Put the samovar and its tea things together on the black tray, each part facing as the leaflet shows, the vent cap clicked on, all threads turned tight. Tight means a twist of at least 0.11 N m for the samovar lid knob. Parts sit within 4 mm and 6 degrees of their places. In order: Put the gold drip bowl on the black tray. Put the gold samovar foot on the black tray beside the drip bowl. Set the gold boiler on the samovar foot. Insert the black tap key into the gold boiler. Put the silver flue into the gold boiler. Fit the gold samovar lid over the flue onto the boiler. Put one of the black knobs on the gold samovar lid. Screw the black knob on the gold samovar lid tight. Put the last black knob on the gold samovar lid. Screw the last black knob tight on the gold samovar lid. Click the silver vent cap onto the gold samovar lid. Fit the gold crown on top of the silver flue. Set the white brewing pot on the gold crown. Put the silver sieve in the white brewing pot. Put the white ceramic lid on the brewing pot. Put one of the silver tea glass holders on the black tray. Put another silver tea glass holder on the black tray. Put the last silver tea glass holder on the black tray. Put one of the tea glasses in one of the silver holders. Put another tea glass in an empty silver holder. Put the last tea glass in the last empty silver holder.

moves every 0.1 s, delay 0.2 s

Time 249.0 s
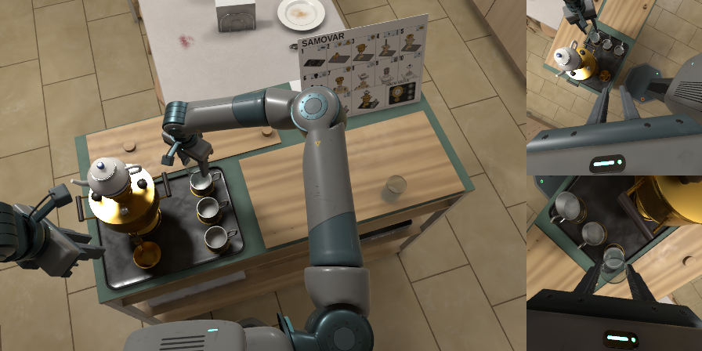C566 R453791389500600500416500554057e532696372 L422704306515597519579500439027e335655264

hold
R501504499
R502508499
R503512499
R502512499
R502512499
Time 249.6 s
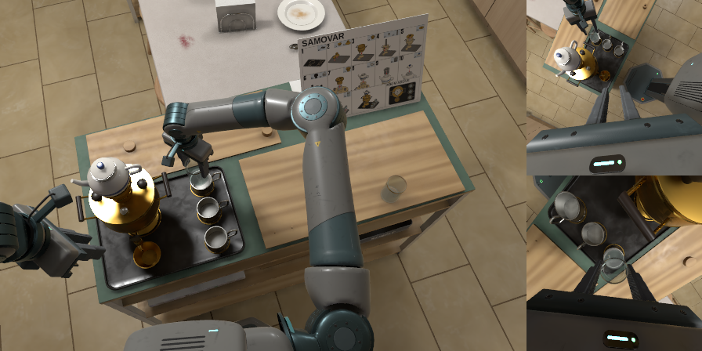C566 R453793388500600500416500554057e532697372 L422704306515597519579500439027e335655264

R501513499
R501517499
R501521499
R502526499
R501524500
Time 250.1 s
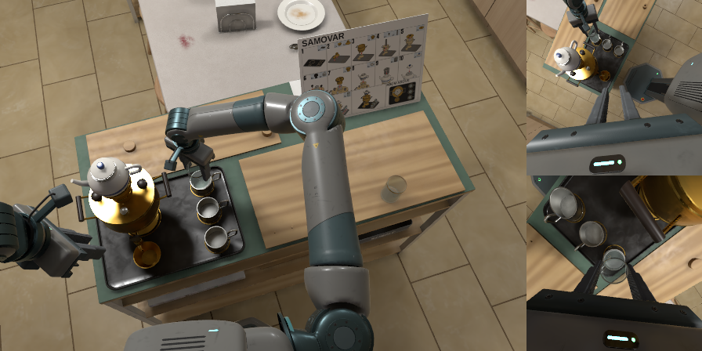C566 R453798388500600500416500554057e531701373 L422703306515597519579500439027e335655264

R500518500
R501514499
hold
R501503499
hold
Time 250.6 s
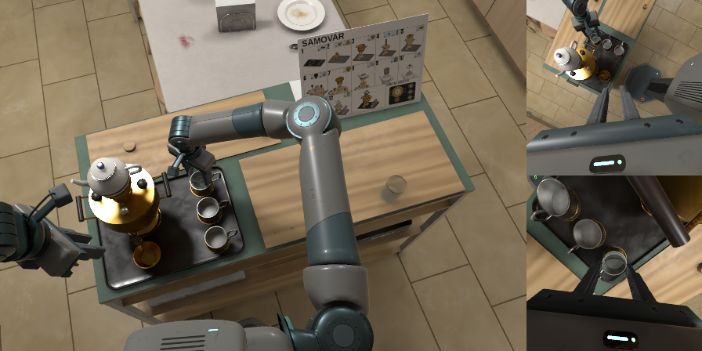C566 R453807388500600500416500554057e530706373 L422704306515597519579500439027e335655264

R501500499
hold
hold
R501500499500500501513
hold
hold
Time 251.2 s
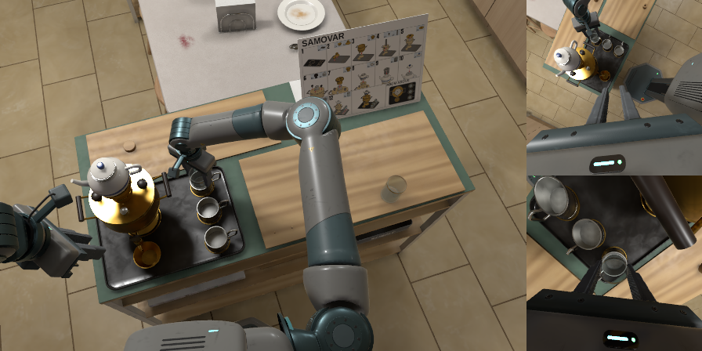C566 R453808388500600501416500554058e530706373 L422704306515597519579500439027e335655264

hold
R501493499
R501484499
R502472500
R504462500
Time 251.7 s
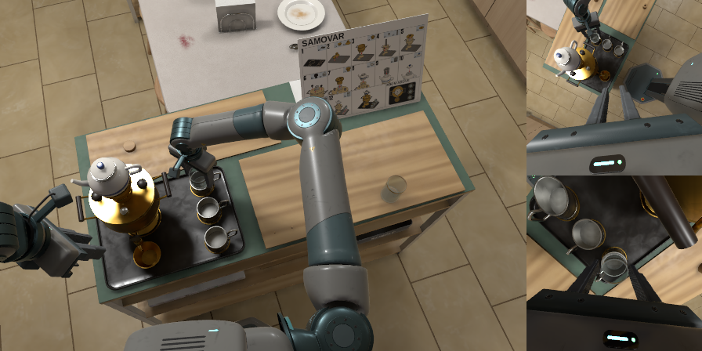C566 R453806388500600500416499554070e531705373 L422704306515597519579500439027e335655264

R515460504
R534467509e532479498
R552478514e545484497
R564487517
R568493518499500500506
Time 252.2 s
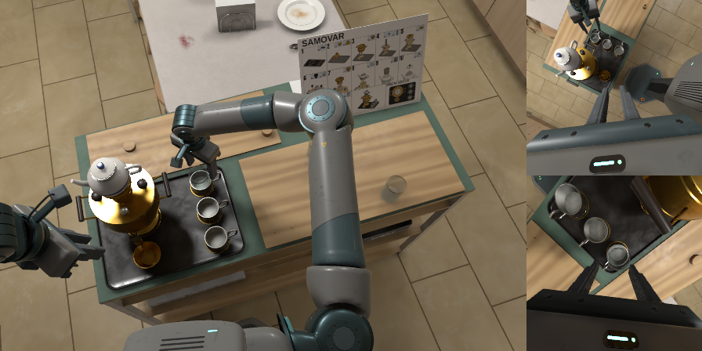C566 R461793391500600501416499554070e540697372 L422704306515597519579500439027e335655264

R569496518
R568497519
R568498518500500499500e552500487
R568499518e548500486
R569499518
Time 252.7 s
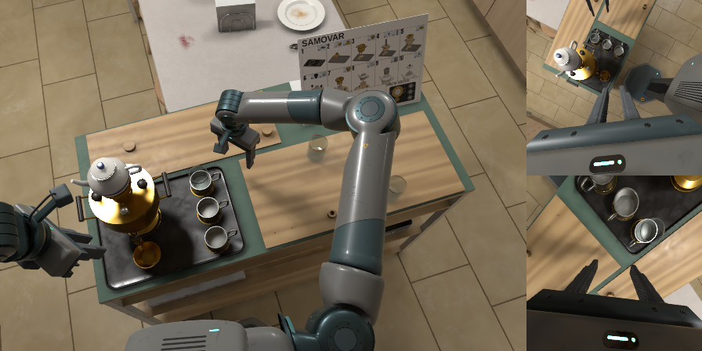C566 R488792399499600500416499554076e564696368 L423704306515597519579500439027e335655264

R569500518
R569500519
R568501519
R568502519e536504482
R567504518
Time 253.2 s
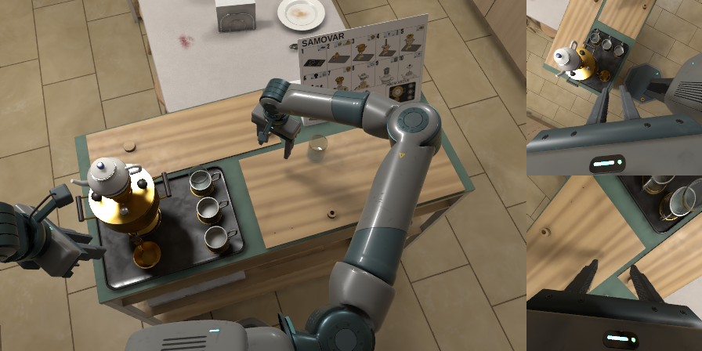C566 R513792406500600500416500554076e580697363 L423704306515597519579500439027e335655264

R567505518
R559509515
R546513512
R530513508
hold
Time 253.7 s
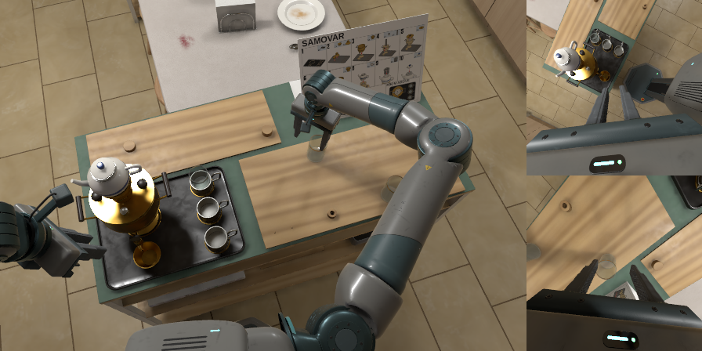C566 R541795414499600500416500554076e596700354 L423703306515597519579500439027e335655264

R506503501
hold
hold
hold
hold
hold
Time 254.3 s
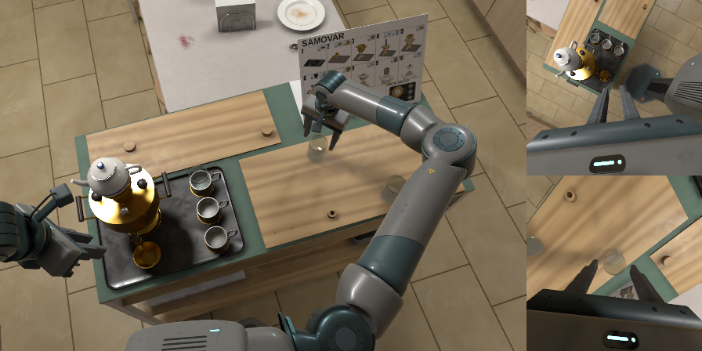C566 R545797415500600500416500554076e597702353 L423703306515597519579500439027e335655264

R499498499
R498498499
hold
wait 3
R500510500500499500500
R500521501
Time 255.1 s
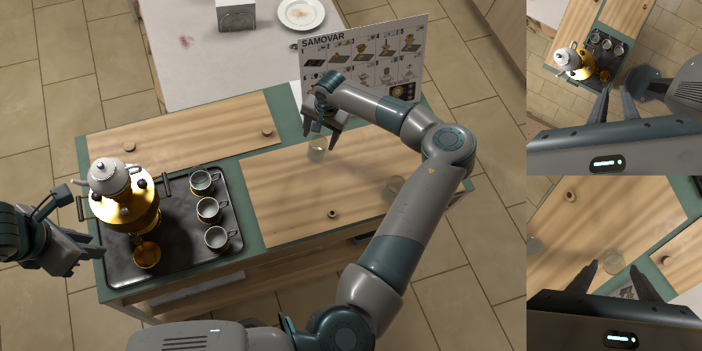C566 R544797415500600500416500554076e597702353 L423703306515597519579500439027e335655264

R500530501
R500531500
R500522499
hold
R500503499
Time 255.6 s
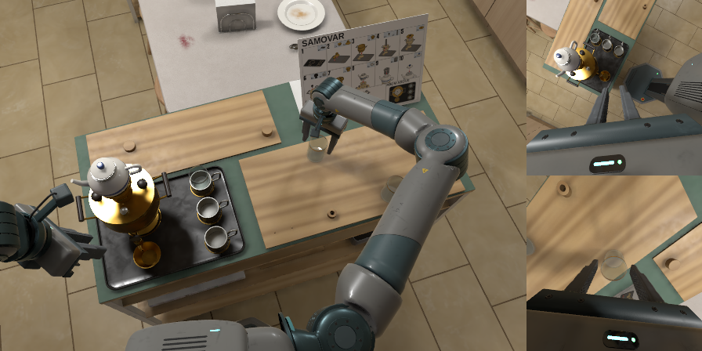C566 R545807416500600500415500553076e595707355 L423704306515597519579500439027e335655264

R500500499500500500460
R500499499500500500460
R500499499500500500460
R500499499500500500490
R499497499500500500490
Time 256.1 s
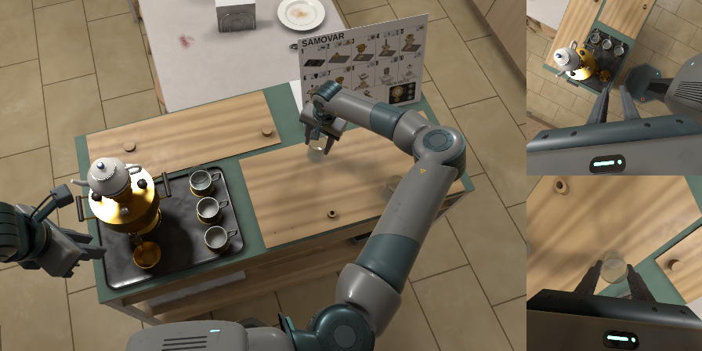C566 R545809416500600500415500553056e595707355 L423703306515597519579500439027e335655264

R497489497500500500490e497494502
R492479494e498488501
R476471485e496484502
R460469475e492483504
R446472468e485483508
R440475464e478484512
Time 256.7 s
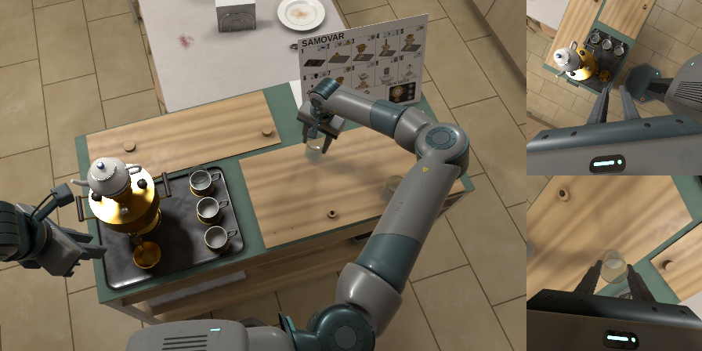C566 R539802412500600500415500553056e595703355 L423703306515597519579500439027e335654264

R438479462e474486514
R437481462e471487515
R437482461e467487516
R436482461
R436482461
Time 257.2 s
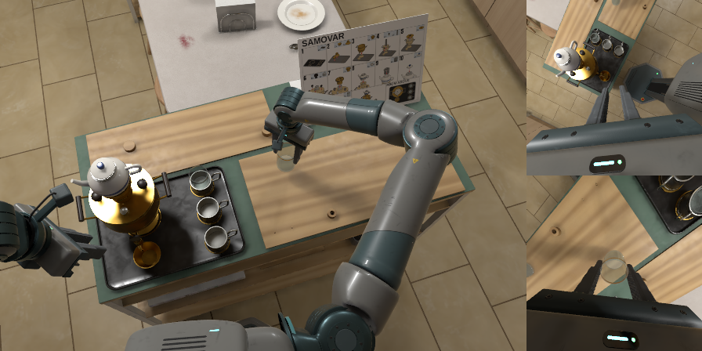C566 R517794399500600500415500553056e588698359 L423703306515597519579500439027e335655264

R436483461
R437484461e452488516
R437485461e448488515
R436487461e444489514
R436490461e440493513
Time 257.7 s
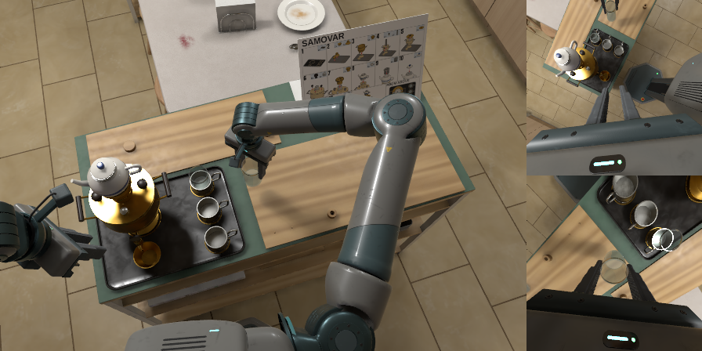C566 R489787383500600500415500553056e567691367 L423704306515597519579500439027e335655264

R436495461e438496511
R439502463e439501509
R453512470
R469519480
R485517489
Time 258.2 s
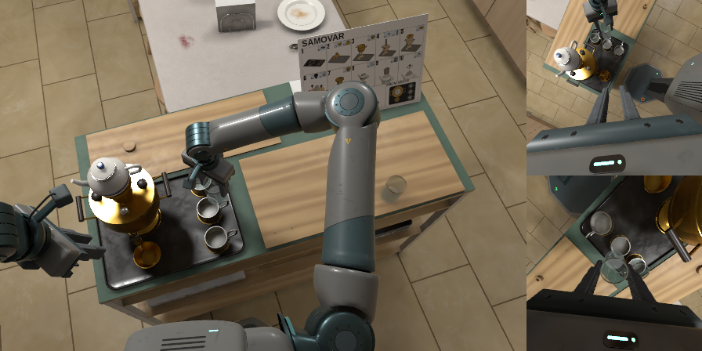C566 R464786368501600500415501553056e543690371 L422704306515597519579500439027e335654264

R494511495
hold
hold
R501499499
hold
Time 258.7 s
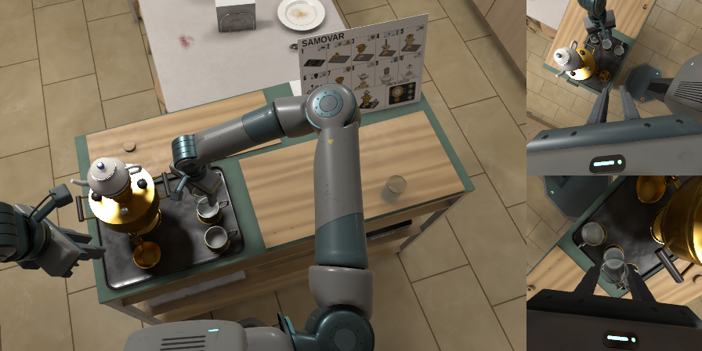C566 R460791366500600500415500553056e539693372 L422704306515597519579500439027e335654264

hold
hold
R503499500
hold
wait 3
R501503499
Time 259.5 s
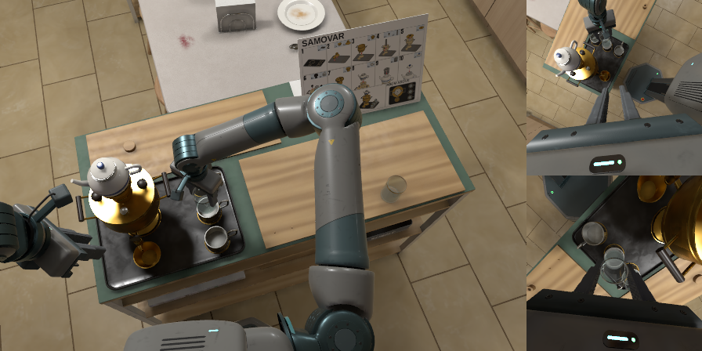C566 R460791366500600500415500553056e539693372 L422704306515597519579500439027e335655264

R502508498
R502512498
R502513499
R501512499
R501513499
R501517499
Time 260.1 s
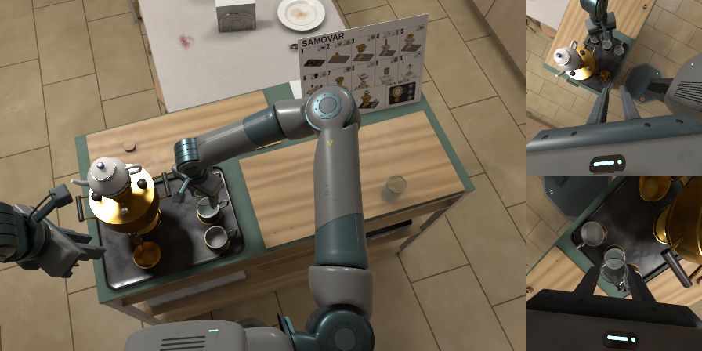C566 R460795366500600500415500553056e539696372 L422704306515597519579500439027e335655264

R501521499
R501526499
R501532500e496520502
R501521500e496513501
R501513499e495506500
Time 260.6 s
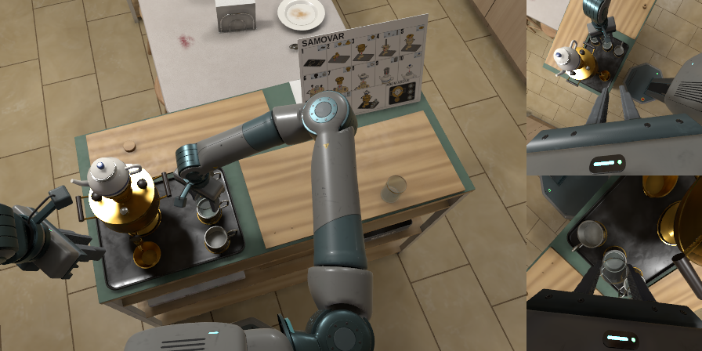C566 R460804366500600500415500553056e537702373 L422704306515597519579500439027e335655264

R501508498e496504500
Re497502500
hold
hold
hold
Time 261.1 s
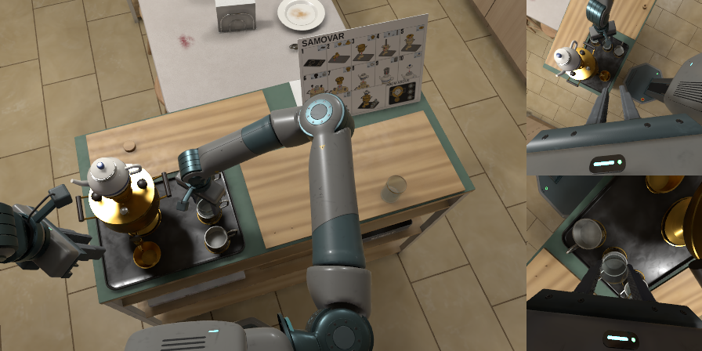C566 R460808366500600500415500553056e536703373 L422703306515597519579500439027e335655264

hold
R501500499500500500514
hold
hold
hold
R501493499
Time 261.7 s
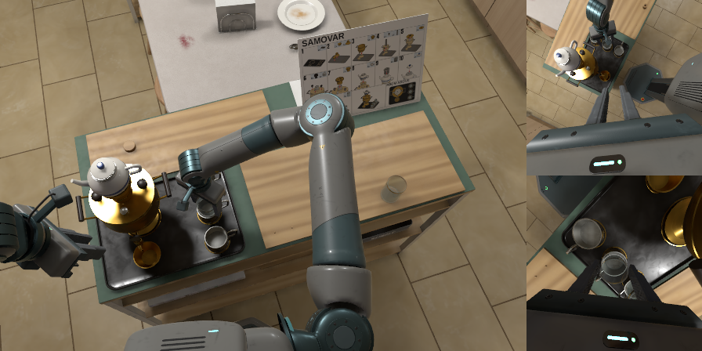C566 R460808366500600500415500553070e536703373 L422704306515597519579500439027e335655264

R501482499
R504469499
R508459500
R522460501
R543469503
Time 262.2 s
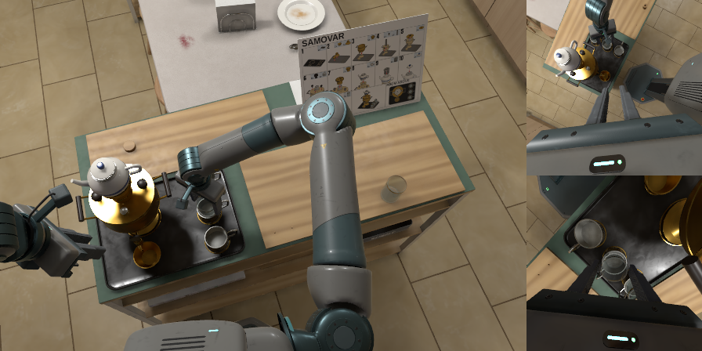C566 R461802366500600500415500553070e539698372 L422704306515597519579500439027e335655264

R562480505
R572488506e569493487
R576494507500500500506e571496483
R576497506e573496478
R576498506
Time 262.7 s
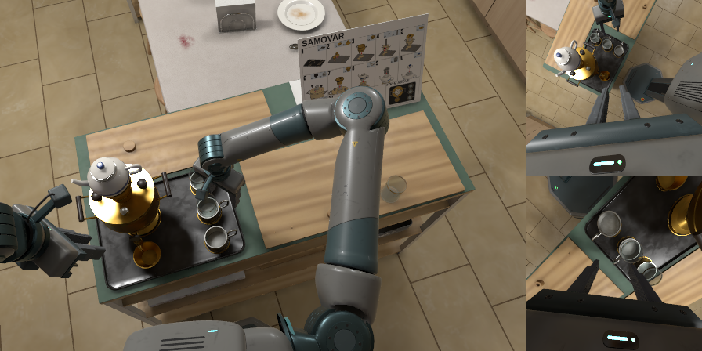C566 R477792367500600500415500553070e556693370 L422704306515597519579500439027e335655264

R576499506
R576499506
R576500506e565508463
R576500506e563507459
R576499506e559509456
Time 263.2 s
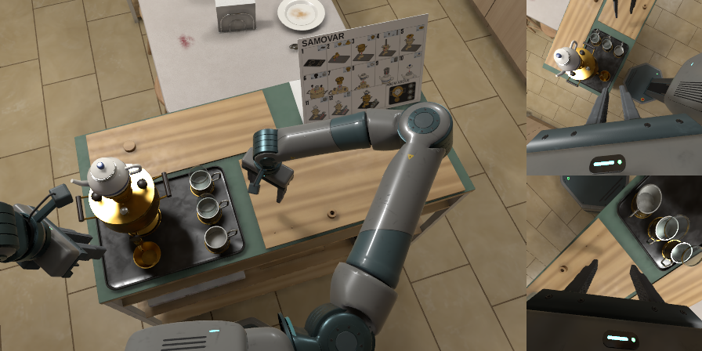C566 R511791371499600500415499553076e592694355 L423703306515597519579500439027e335655264

R576500506e558510452
R575499506e553518451
R575500506e550522449
R575499506
R576500506
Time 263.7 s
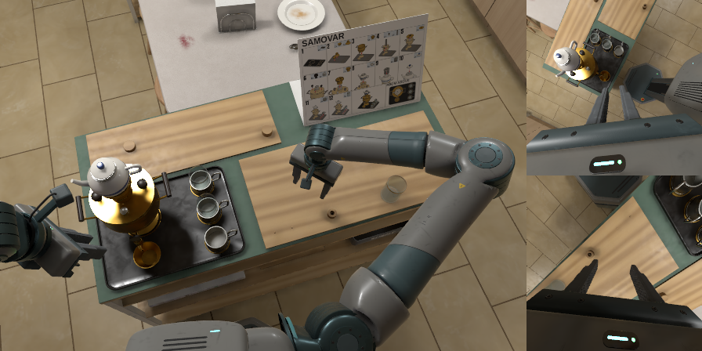C566 R541792374499600500415499553076e617699336 L423704306515597519579500439027e335655264

R576500506
R576501506
R575501506
R575503506
R575505506
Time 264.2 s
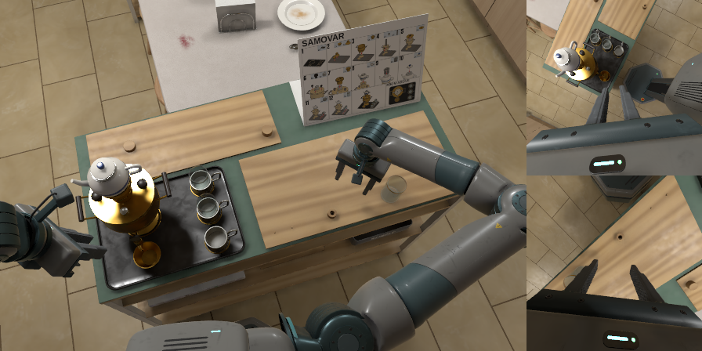C566 R572792377499600500415499553076e631707315 L423703306515597519579500439027e335655264

R567509505
R553513504
R535513502
hold
R507503500
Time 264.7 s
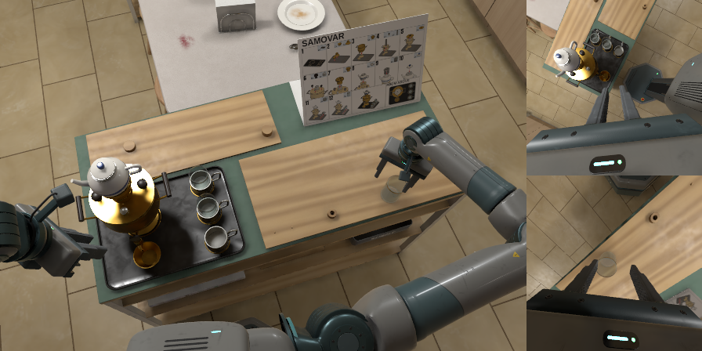C566 R598796379499600500415499553076e636711304 L423703306515597519579500439027e335655264

hold
hold
hold
hold
hold
R498498498
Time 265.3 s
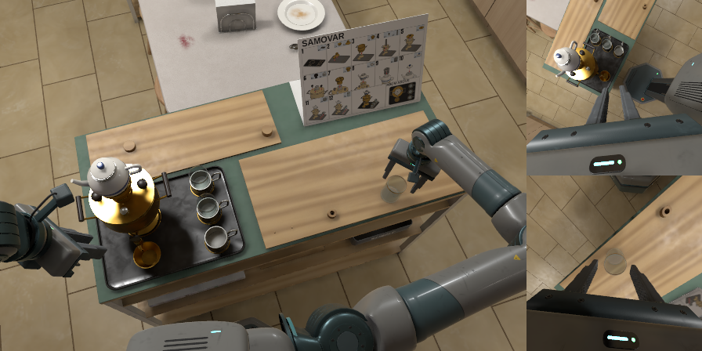C566 R602797380500600500415500553076e636711304 L423703306515597519579500439027e335655264

R497498498
hold
R498499499
hold
hold
hold
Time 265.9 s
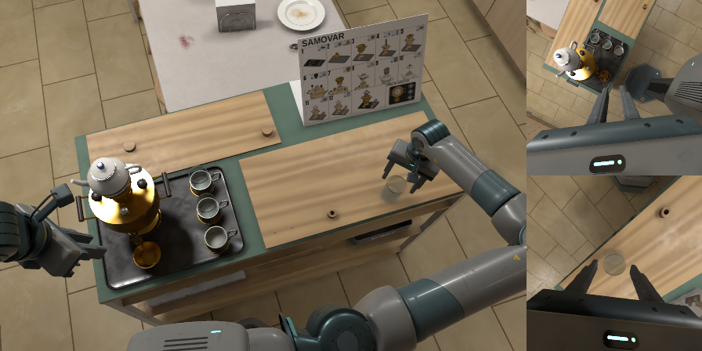C566 R601797380500600500415500553076e636711304 L423703306515597519579500439027e335655264

R499509500500501500500
R500520501500501499500
R500529501
R499530501
R499522500
hold
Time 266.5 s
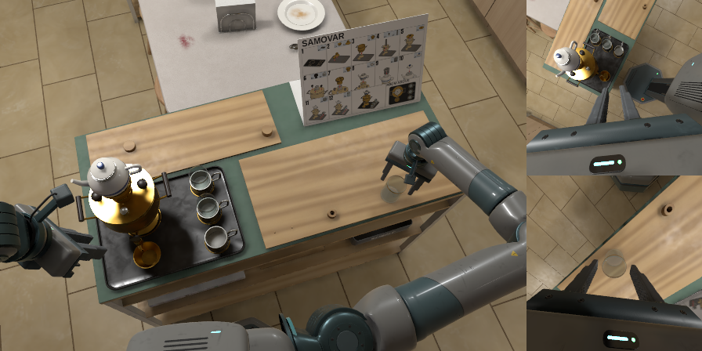C566 R601804380500600500416501554076e635711307 L423703306515597519579500439027e335655264

hold
R500499499501500500460
R500499499500500500460
R500499499500500500460
R499499499500500500490
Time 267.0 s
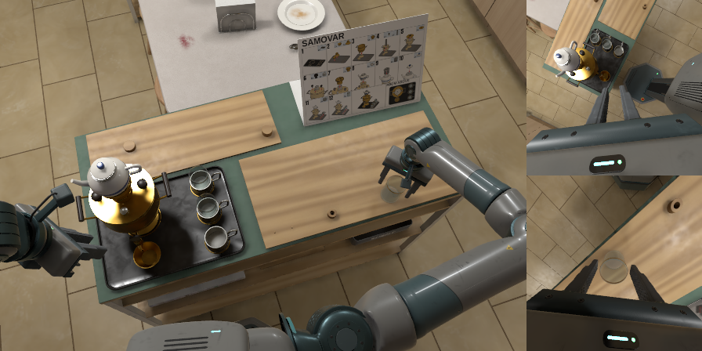C566 R601808380501600500416500554057e634711308 L423703306515597519579500439027e335655264

R499497499500500500490
R497489498500500500490
R492480497
R475474492
R457473487
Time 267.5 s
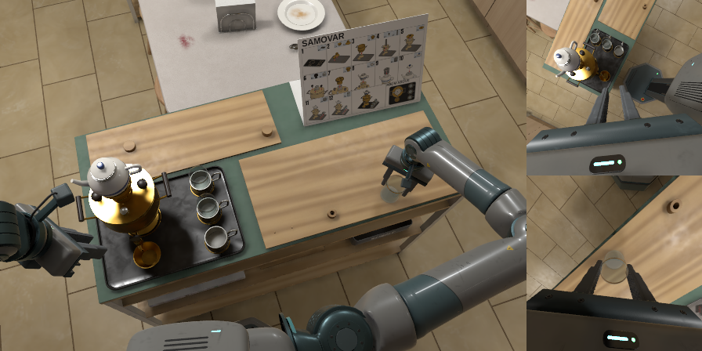C566 R600806380500600500416500554057e635711307 L423703306515597519579500439027e335655264

R442476483
R435479481
R433483480
R432485480e485490530 Le500501501
R432487480e482489535
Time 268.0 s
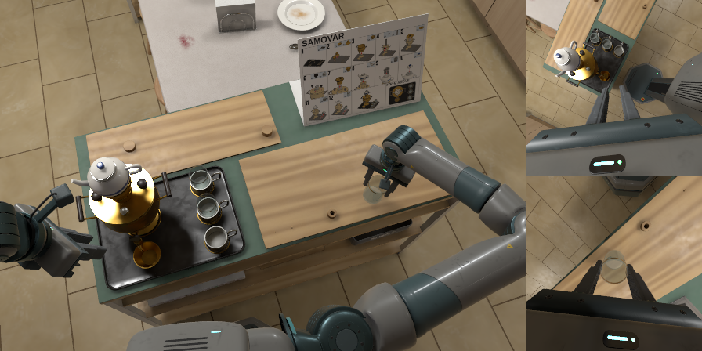C566 R582798375501600500416501554057e634710310 L423703306515597519579500439027e335655264

R431487480e478487539
R431488479e473486543
R431488479e470486545
R431488479e464486548
R431488480e458487550
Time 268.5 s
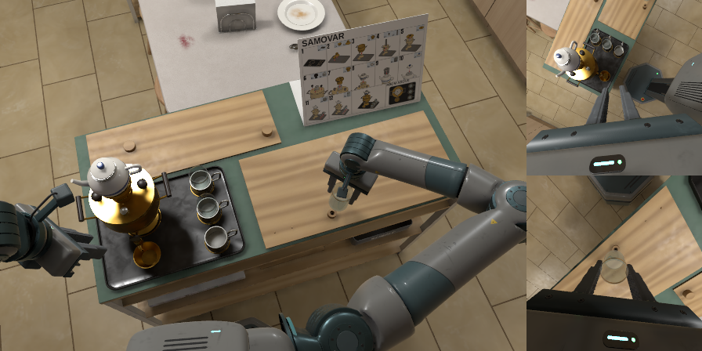C566 R555793368501600500416501554057e626706323 L423703306515597519579500439027e335655264

R431488480e453486551
R431488480e449486550
R431488479e444486549
R431489479e440487547
R431488479e436487544
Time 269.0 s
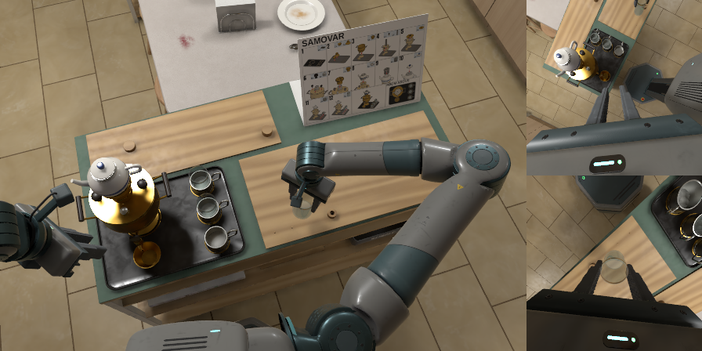C566 R527789360501600500416501554057e610700343 L423703306515597519579500439027e335655264

R431488479e431488541
R431489479e428488537
R431490479
R431493479
R432495479
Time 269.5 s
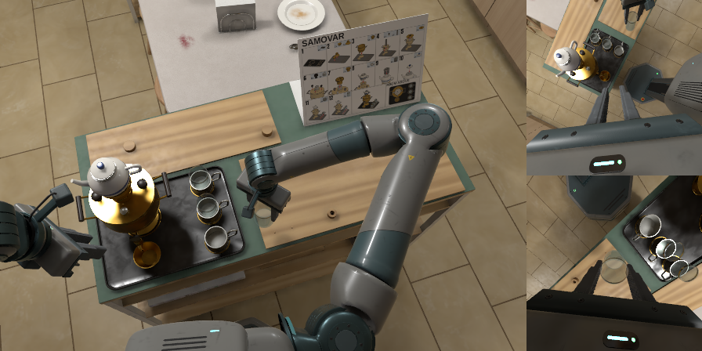C566 R500785352501600500416501554057e583695361 L423703306515597519579500439027e335655264

R432501480e424501520
R436508481e427504515
R451516485
R468522490
R485518495
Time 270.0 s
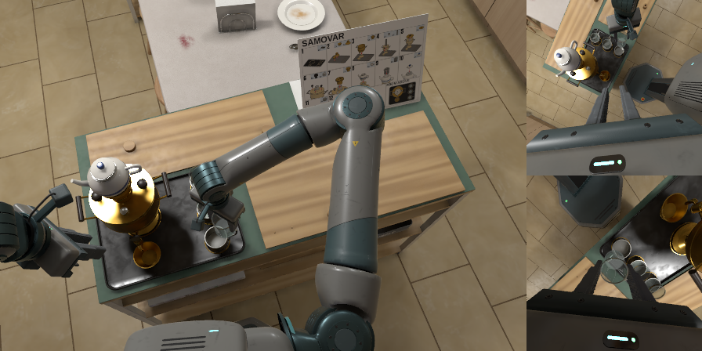C566 R472785345501600500416501554057e552693371 L422703306515597519579500439027e335654264

R495510497
hold
hold
hold
hold
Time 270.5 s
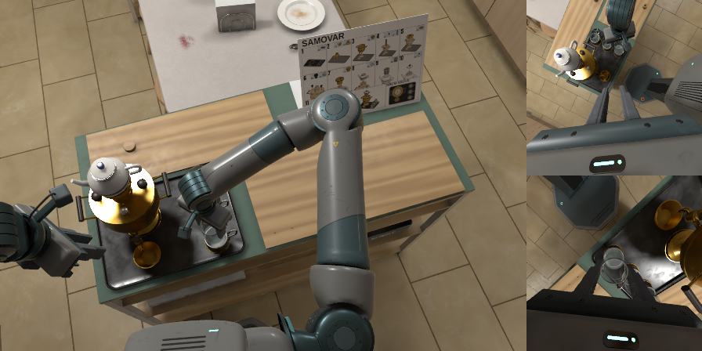C566 R466791343500600500416501554057e541698372 L423703306515597519579500439027e335655264

hold
hold
R503499500
hold
hold
hold
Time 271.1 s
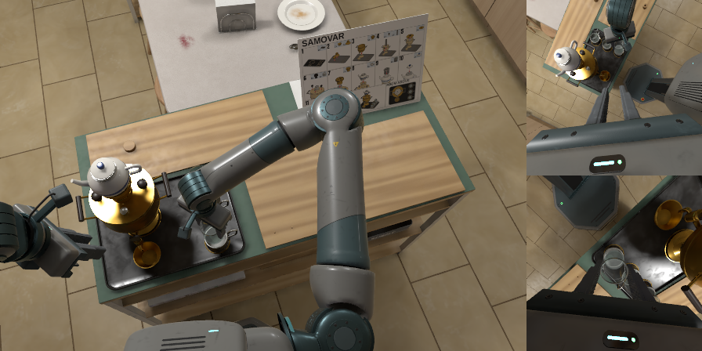C566 R467791343500600500416501554057e542698372 L422704306515597519579500439027e335655264

hold
R501504499
R502509499
R502512498
R502513498
R501513499
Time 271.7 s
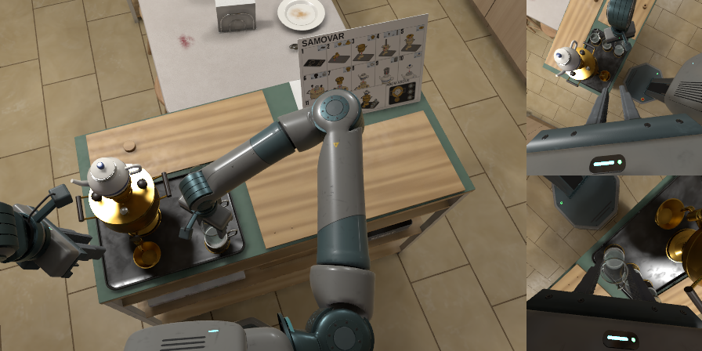C566 R467793343501600500416501554057e542700372 L422704306515597519579500439027e335655264

R501514499
R501517499
R501521499
R501523499
R501523499
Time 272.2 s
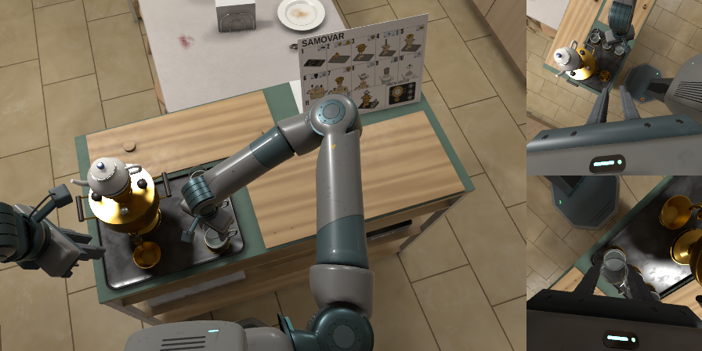C566 R467800343501600500416501554057e541705373 L422704306515597519579500439027e335655264

R501519499
R501514499
R501508499e497503500
Re498500500
hold
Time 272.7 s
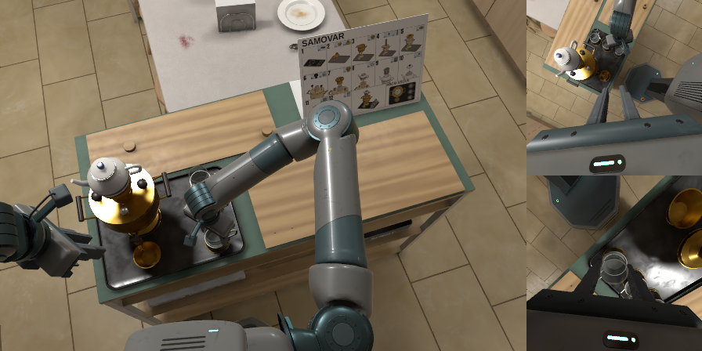C566 R467807343501600500416501554057e541710373 L422704306515597519579500439027e335655264

hold
hold
R500501500500500500514
hold
hold
R501499499
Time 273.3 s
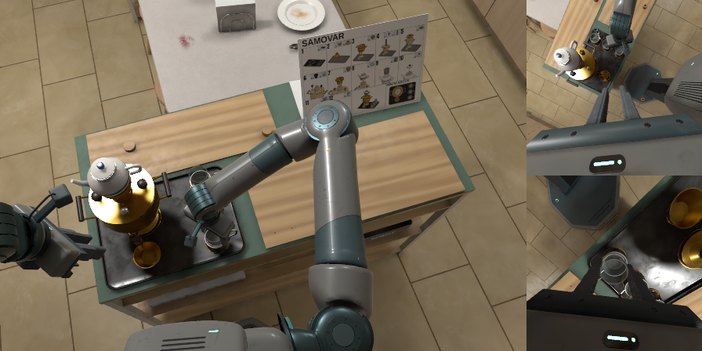C566 R467808343501600500416500554068e540709373 L422704306515597519579500439027e335655264

R501494499 L495499497500500500540
R501485499 L485499493500500500540
R501473499 L474499490500500500540
R501463499 L467499488500500500514e479521473
R511462502 L471499489
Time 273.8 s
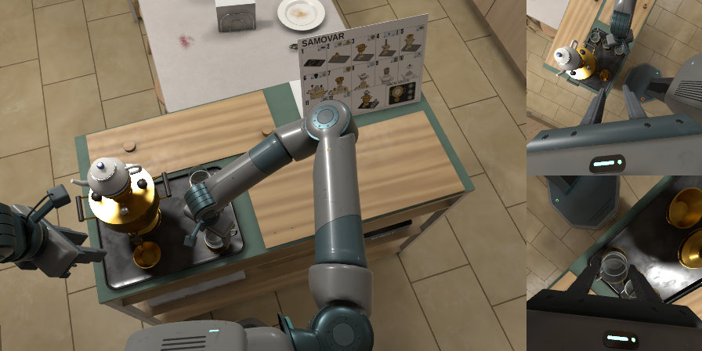C566 R467806343501600500416500554071e540707373 L420703305515597519579500439067e332657261

R530470509 L482500493
R548483516 L493500496
R560494520e568494488
R565503522e571498484
R564507521e570501481
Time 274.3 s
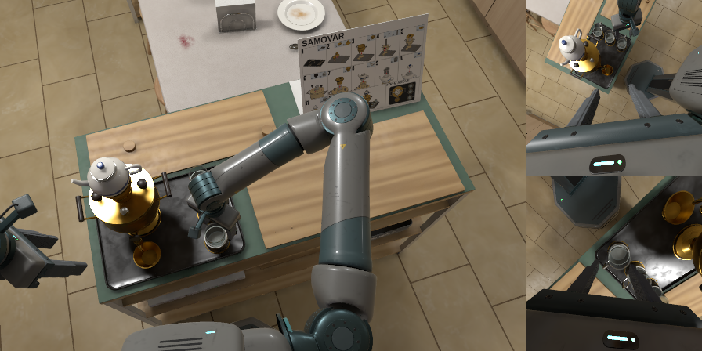C566 R476794346500600500416500554071e556700371 L410704302516597519579499438070e327662254

R563511520e567506477
R562515519e563508475
R554519517
R540520513 L501498500
R525518508
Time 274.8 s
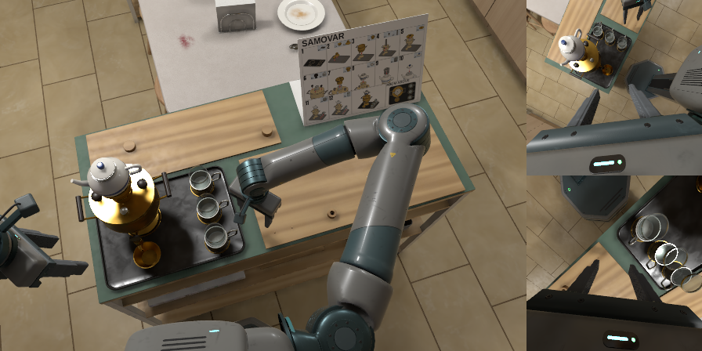C566 R502798355500600500416500554071e583702362 L411704302515597519579500439070e328662254

R513512503
hold
hold
hold
hold
